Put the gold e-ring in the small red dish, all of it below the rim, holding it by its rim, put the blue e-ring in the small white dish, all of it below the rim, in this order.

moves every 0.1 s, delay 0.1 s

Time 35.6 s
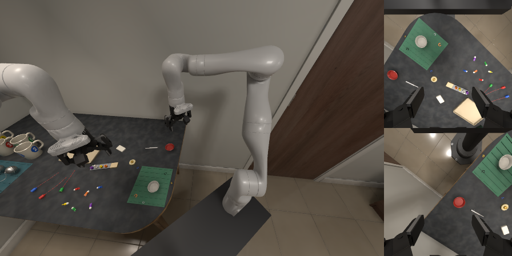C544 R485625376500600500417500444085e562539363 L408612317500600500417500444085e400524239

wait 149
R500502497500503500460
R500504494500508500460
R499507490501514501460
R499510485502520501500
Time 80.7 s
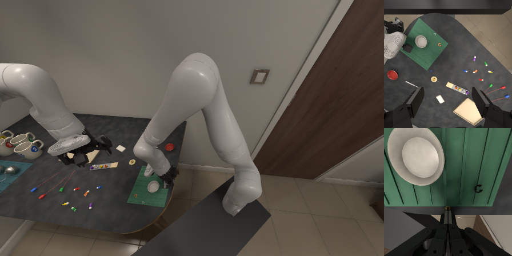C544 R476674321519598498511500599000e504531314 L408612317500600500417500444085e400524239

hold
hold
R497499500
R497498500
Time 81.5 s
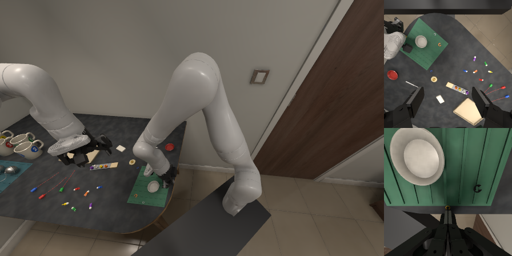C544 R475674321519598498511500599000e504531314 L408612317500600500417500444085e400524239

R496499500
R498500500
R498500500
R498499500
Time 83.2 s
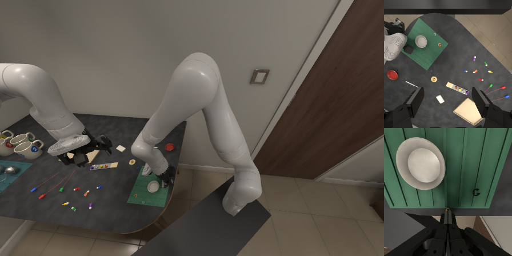C544 R474673321519598498511500599000e504531314 L408612317500600500417500444085e400524239

R509504500
R504505500
R500503500
R498501500
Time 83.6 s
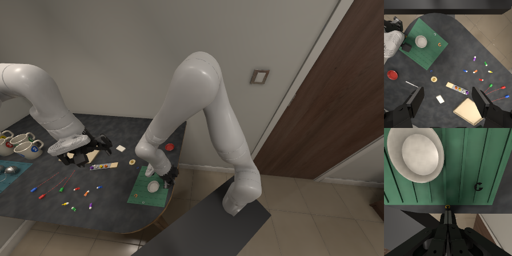C544 R477675321519598498511500599000e504531314 L408612317500600500417500444085e400524239

R496501500
R497501500
R497501500
R497500500
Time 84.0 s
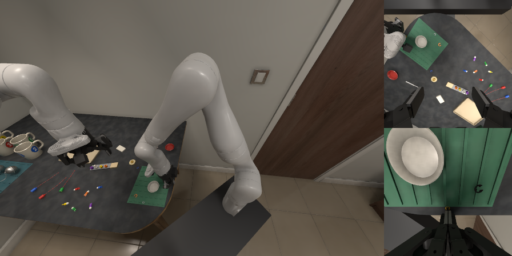C544 R476675321519598498511500599000e504531314 L408612317500600500417500444085e400524239

hold
R497499500
R497498500
hold
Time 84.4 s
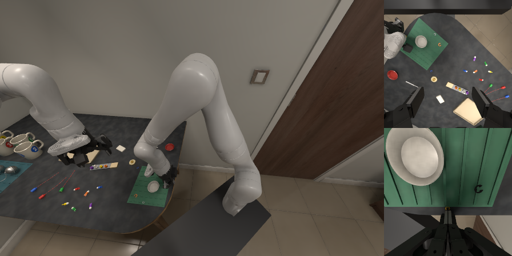C544 R476675321519598498511500599000e504531314 L408612317500600500417500444085e400524239

R496498500
R496498500
R496498500
R495498500
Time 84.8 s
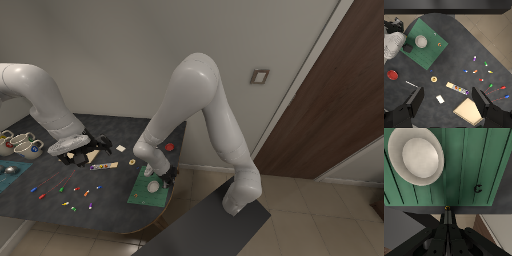C544 R476674321520598498511500599000e504531314 L408612317500600500417500444085e400524239

R495498500
R495498500
R495499501
hold
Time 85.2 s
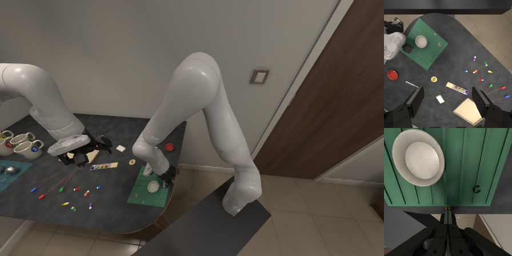C544 R474673321519598498511500599000e504531314 L408612317500600500417500444085e400524240

R499501500
hold
R499499500
hold
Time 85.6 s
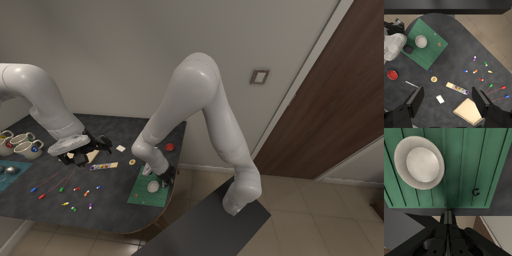C544 R474673321519598498511500599000e504531314 L408612317500600500417500444085e400524239

hold
hold
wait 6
R502502500500500504500
R503503499501500507500
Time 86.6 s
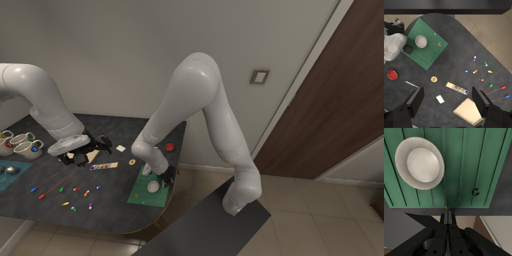C544 R473673321518598498511500599000e505530314 L408612317500600500417500444085e400524239

R503502499501500505500
R500501500
hold
R500502500
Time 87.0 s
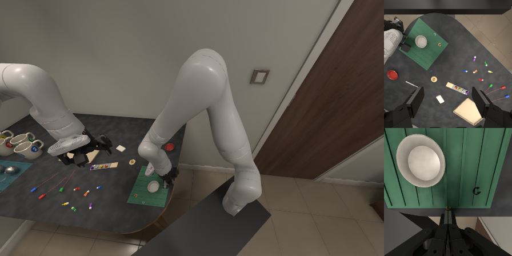C544 R474674321512599499511500599000e507529313 L408612317500600500417500444085e400524239

R500503500
hold
R499501500
hold
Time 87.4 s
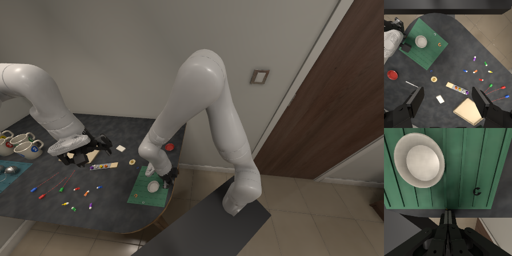C544 R474675321512599499511500599000e507529314 L408612317500600500417500444085e400524239

hold
R498501500
hold
R497501500
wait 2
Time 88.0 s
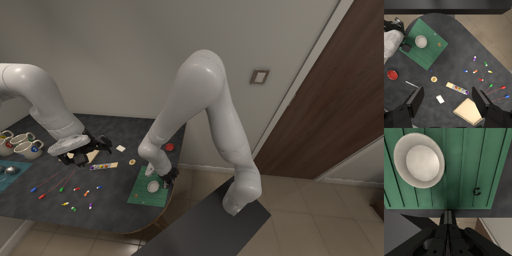C544 R474675321513599499511500599000e507530314 L408612317500600500417500444085e400524239

hold
hold
hold
hold
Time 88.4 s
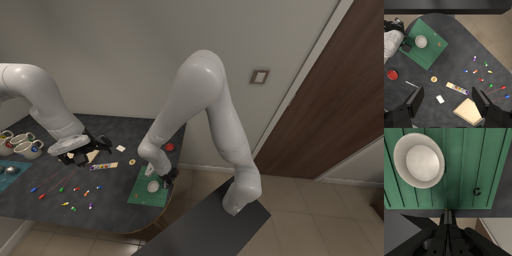C544 R474675321513599499511500599000e507530314 L408612317500600500417500444085e400524239

hold
hold
hold
hold
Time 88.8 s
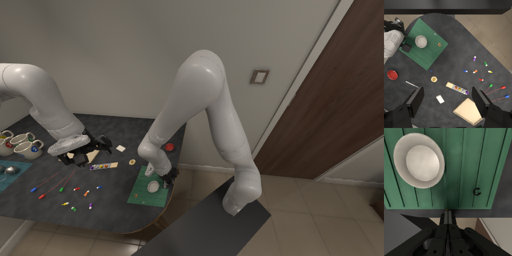C544 R474675321513599499511500599000e507530314 L408612317500600500417500444085e400524239

hold
hold
R497500500
hold
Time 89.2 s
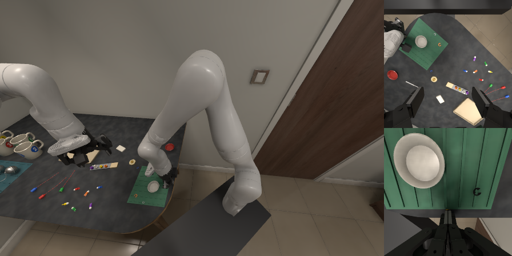C544 R474675321513599499511500599000e507530314 L408612317500600500417500444085e400524239

hold
hold
hold
hold
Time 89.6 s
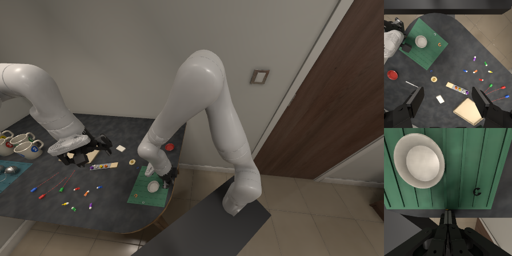C544 R474675321513599499511500599000e506530314 L408612317500600500417500444085e400524239

hold
hold
hold
hold
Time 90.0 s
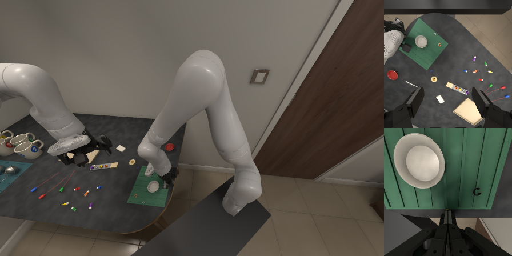C544 R474675321513599499511500599000e506530314 L408612317500600500417500444085e400524239

hold
R496500500
hold
hold
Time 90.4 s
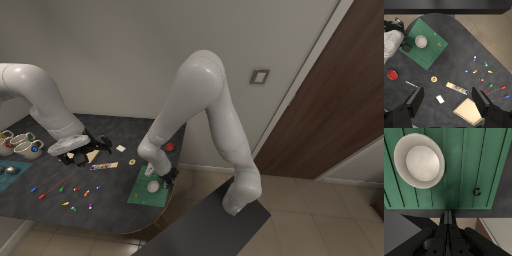C544 R474675321513599499511500599000e506530314 L408612317500600500417500444085e400524239

hold
hold
hold
hold
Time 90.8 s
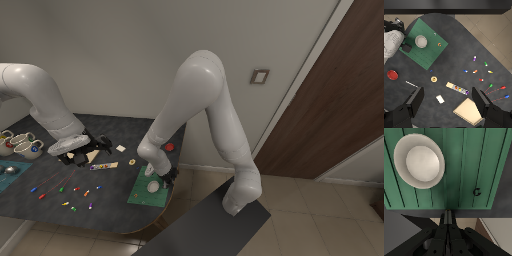C544 R474675321513599499511500599000e506530314 L408612317500600500417500444085e400524239

hold
hold
hold
hold
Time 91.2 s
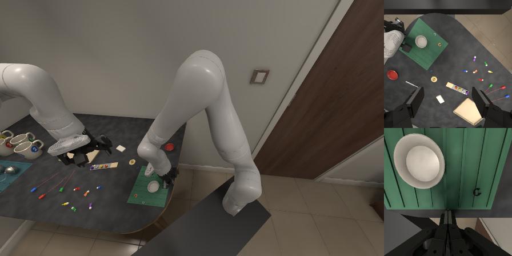C544 R474675321513599499511500599000e506530314 L408612317500600500417500444085e400524239

hold
hold
hold
hold
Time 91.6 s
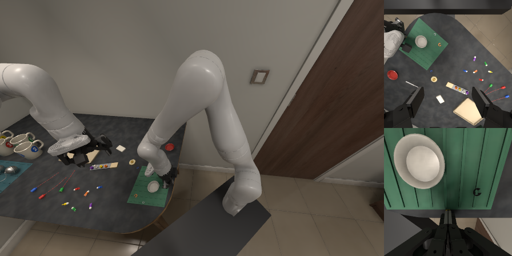C544 R474675321513599499511500599000e506530314 L408612317500600500417500444085e400524239

R496500501
hold
R495500501
hold
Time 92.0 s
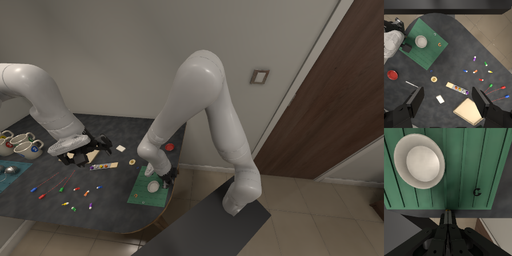C544 R474675321513599498511500599000e506530314 L408612317500600500417500444085e400524239

hold
hold
hold
hold
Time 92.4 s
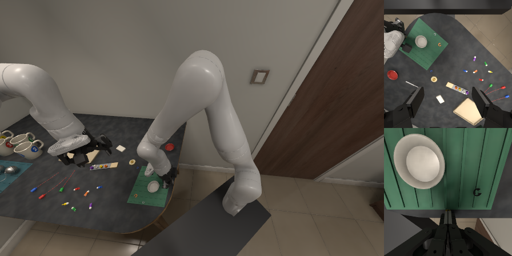C544 R474675321513599498511500599000e506530314 L408612317500600500417500444085e400524239

hold
hold
hold
hold
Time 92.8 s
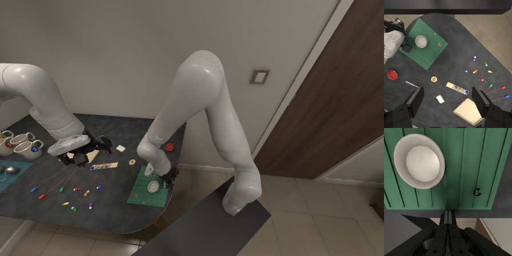C544 R474675321513599498511500599000e506530314 L408612317500600500417500444085e400524239

hold
hold
hold
hold
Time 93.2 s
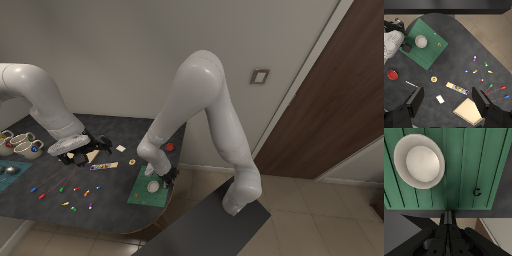C544 R474675321513599498511500599000e506530314 L408612317500600500417500444085e400524240

R496500500
R497500500
R498500500
hold
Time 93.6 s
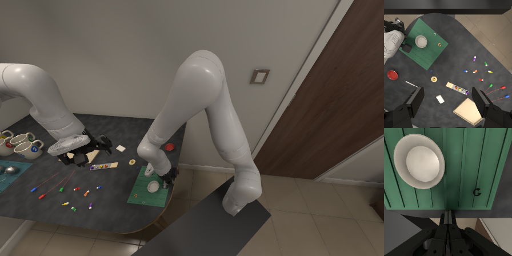C544 R474675321513599499511500599000e506530314 L408612317500600500417500444085e400524239

R499500500
R500500500500500501514
R501500500
R502500500500500501500
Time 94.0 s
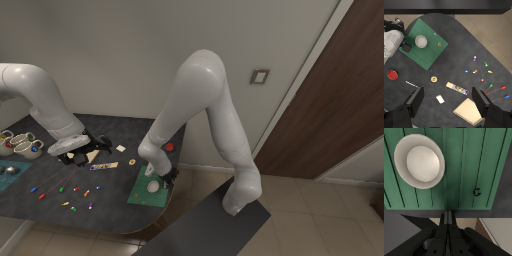C544 R474675321512599499511500599000e507529314 L408612317500600500417500444085e400524239

R503499500500500506500
R503498499501500512500
R502498499501500509500
R501499500
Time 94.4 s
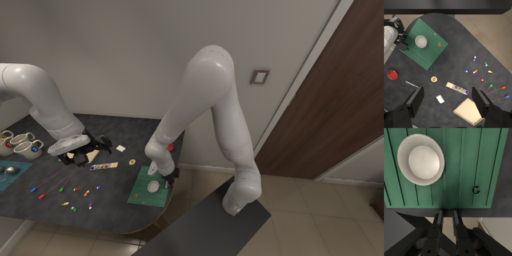C544 R475674320501600499511500599020e514526313 L408612317500600500417500444085e400524239

hold
hold
hold
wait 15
R498500500500500500495
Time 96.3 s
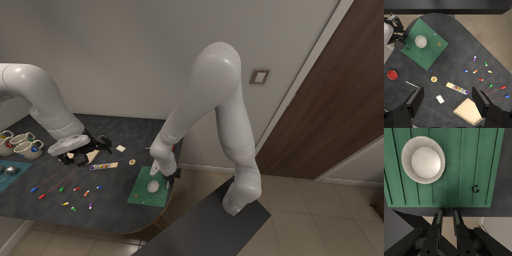C544 R475674321500600500511500599020e514526313 L408612317500600500417500444085e400524239

R496500500
R495500500
R496500501
R497501501
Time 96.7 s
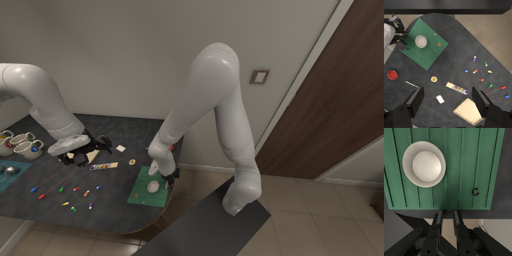C544 R474674321500600500511500599015e513527313 L408612317500600500417500444085e400524239

R498502500
hold
hold
R500501500500500501494
